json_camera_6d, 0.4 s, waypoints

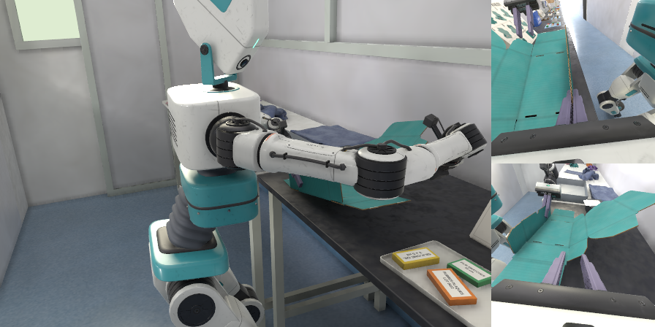R 428 43 1133, -21 36 91, 95 -13 27, 39. L 187 63 1375, 28 76 -59, -95 15 -27, 3. Base. Camera 575, -5 -94 -32
{"right": {"position": [0.428, 0.043, 1.133], "rotation": [-0.212, -0.924, 0.318, 0.955, -0.126, 0.270], "gripper": 0.039}, "left": {"position": [0.187, 0.063, 1.375], "rotation": [0.113, -0.636, -0.763, -0.952, 0.151, -0.266], "gripper": 0.003}, "base": [0.000, 0.000, 0.000]}

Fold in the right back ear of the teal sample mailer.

{"right": {"position": [0.437, 0.052, 1.136], "rotation": [-0.216, -0.922, 0.322, 0.955, -0.131, 0.267], "gripper": 0.000}, "left": {"position": [0.186, 0.063, 1.375], "rotation": [0.117, -0.644, -0.756, -0.952, 0.144, -0.271], "gripper": 0.000}, "base": [0.000, 0.000, 0.000]}
